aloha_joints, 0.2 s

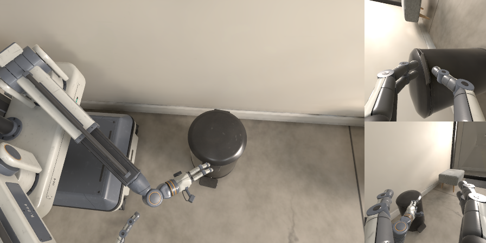R joints 44 86 4 86 -85 -1, 538 -303 660, 75 66 -7, 66 -75 -4, 126, tips 0 -75 146, 12 74 147, -12 74 147. L joints -39 65 195 -78 -67 109, 674 -47 362, 77 54 -34, -28 -19 -94, 26, tips 0 22 146, 12 -21 146, -12 -21 146. Torso joints 196. Camera 671 -233 1375, -11 36 -93, 99 10 -8
[-0.674, 1.135, 0.195, -1.356, -1.174, 1.909, 0.21, 0.000, 0.022, 0.146, 0.012, -0.021, 0.146, -0.012, -0.021, 0.146, 0.766, 1.505, 0.004, 1.506, -1.486, -0.024, 1.00, 0.000, -0.075, 0.146, 0.012, 0.074, 0.147, -0.012, 0.074, 0.147, 0.196]

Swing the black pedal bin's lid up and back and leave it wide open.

[-0.653, 1.133, 0.199, -1.365, -1.153, 1.906, 0.14, 0.000, 0.017, 0.146, 0.012, -0.017, 0.146, -0.012, -0.017, 0.146, 0.766, 1.505, 0.004, 1.506, -1.486, -0.024, 1.00, 0.000, -0.075, 0.146, 0.012, 0.074, 0.147, -0.012, 0.074, 0.147, 0.196]
